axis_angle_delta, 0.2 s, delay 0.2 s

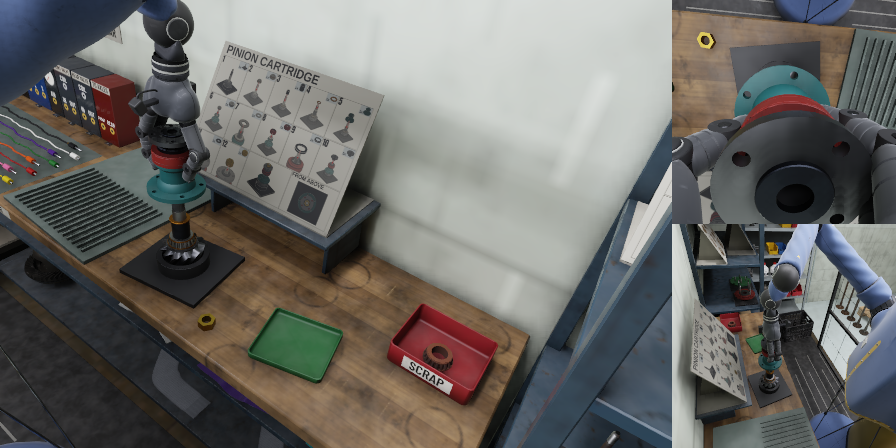R 550 128 267, -5 4 -100, -60 80 6, 50, tips 0 -37 176, 15 35 178, -15 36 178. Base. Camera 528 -716 744, 33 74 -59, 94 -33 11

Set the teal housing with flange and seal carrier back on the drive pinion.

position: 0.0 0.0 -5.3; rotation: 0.99 -0.09 -0.13 0.3; gripper: 3.5; thumb: 0.0 2.2 -0.6; index: 0.0 -1.8 -0.5; middle: 0.0 -1.8 -0.5
